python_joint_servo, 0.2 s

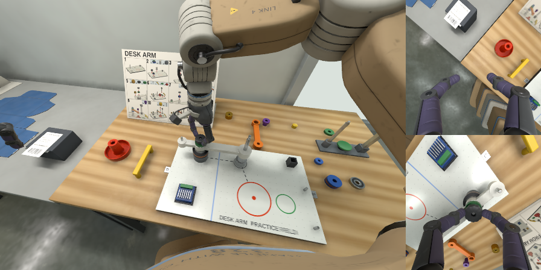R joints 117 0 -110 82 -73 28 149, 409 -77 950, 0 0 -100, 92 39 0, 29, tips 0 -23 146, 0 23 146. L joints 157 47 -125 125 -81 25 -92, 360 356 1077, 28 10 -95, 35 -94 0, 52, tips 0 34 146, 0 -34 146. Torso joints 456. Base. Head -13 49. Camera 101 -16 1323, 64 -15 -75, -22 -98 0
right.servo_j([2.049, 0.004, -1.928, 1.437, -1.272, 0.487, 2.596])
right.gripper.move(0.029)
right.move_thumb(0.000, -0.023, 0.146)
right.move_index(0.000, 0.023, 0.146)
left.servo_j([2.739, 0.825, -2.187, 2.178, -1.408, 0.437, -1.606])
left.gripper.move(0.052)
left.move_thumb(0.000, 0.034, 0.146)
left.move_index(0.000, -0.034, 0.146)
torso.move(0.456)
base.move(0.000, 0.000, 0.000)
head.move(-0.222, 0.849)

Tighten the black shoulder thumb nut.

right.servo_j([2.063, -0.006, -1.953, 1.437, -1.246, 0.506, 2.415])
right.gripper.move(0.032)
right.move_thumb(0.000, -0.025, 0.146)
right.move_index(0.000, 0.026, 0.146)
left.servo_j([2.740, 0.826, -2.187, 2.179, -1.409, 0.438, -1.605])
left.move_thumb(0.000, 0.035, 0.146)
